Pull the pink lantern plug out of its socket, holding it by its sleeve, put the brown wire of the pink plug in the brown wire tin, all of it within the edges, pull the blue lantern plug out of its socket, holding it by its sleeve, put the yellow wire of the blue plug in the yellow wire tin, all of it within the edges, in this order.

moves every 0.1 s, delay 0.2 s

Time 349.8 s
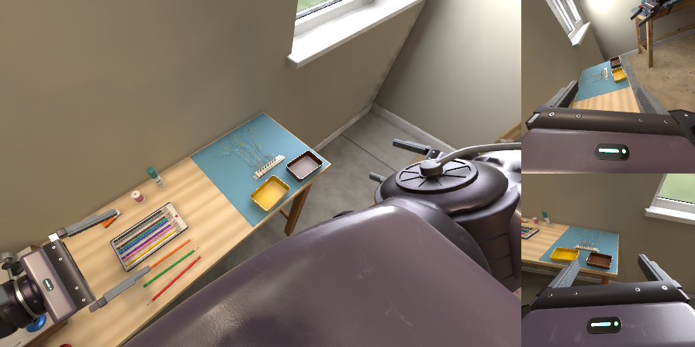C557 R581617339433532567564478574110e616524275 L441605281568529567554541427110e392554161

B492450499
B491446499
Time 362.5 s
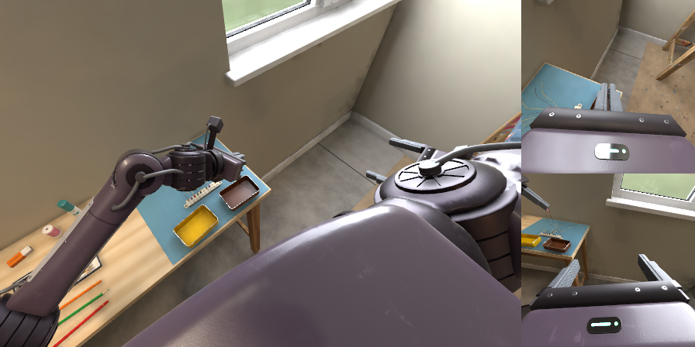C556 R578618340433532567564479574110e611524277 L483624342537567564587500450003e408599242

L490525500498500501500
L496525506498500501500
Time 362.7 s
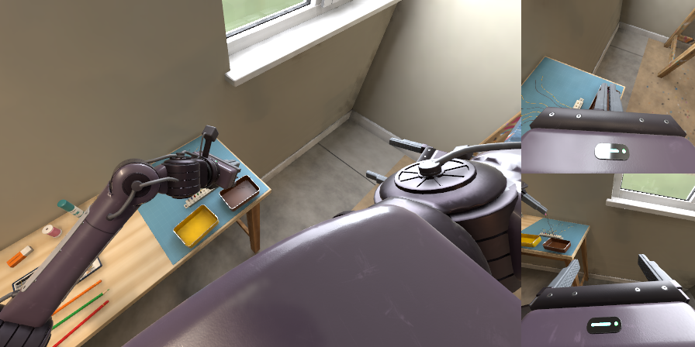C556 R578618340433532567564479574110e611524277 L480629341536569563587500450003e407601239

L503524510498500501500
L509522512
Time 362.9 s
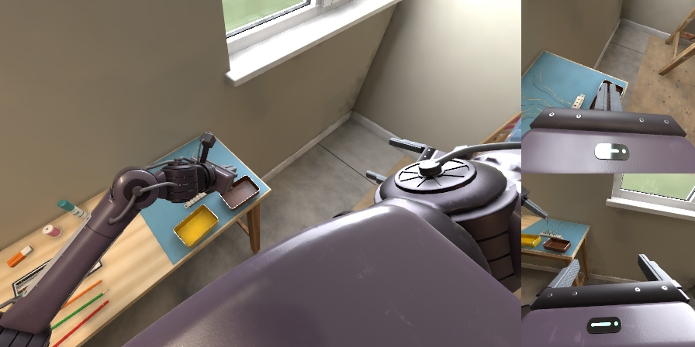C556 R578618340433532567564479574110e611524277 L478635341536570562587500450003e408601239

L512520513499500501500
L513520511499500502500
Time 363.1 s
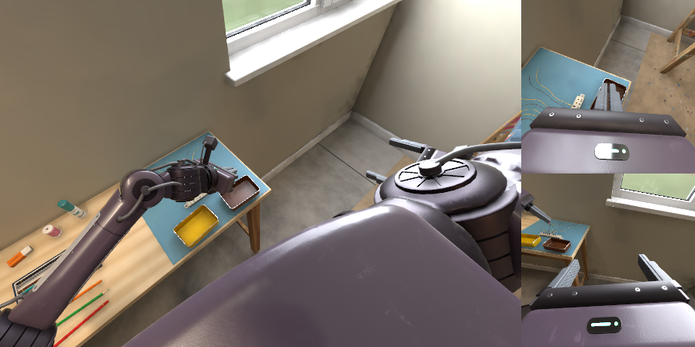C556 R578618340433532567564479574110e611524277 L480640344535571560586500450003e410602241

L513520509499500502500
L511523506498500501500
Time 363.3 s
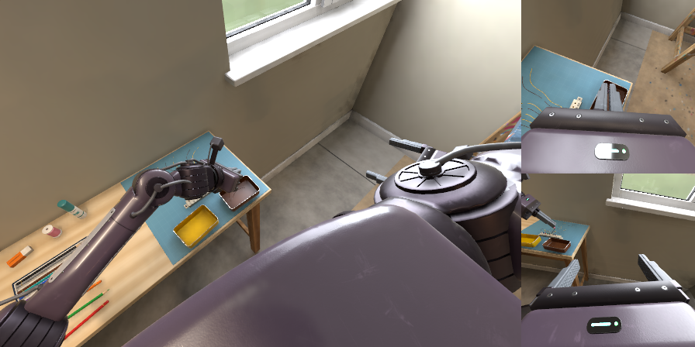C557 R578618340433532567564479574110e611524277 L483646348534573559586500450003e414602244

L509525503498500501500
L506527500498500501500
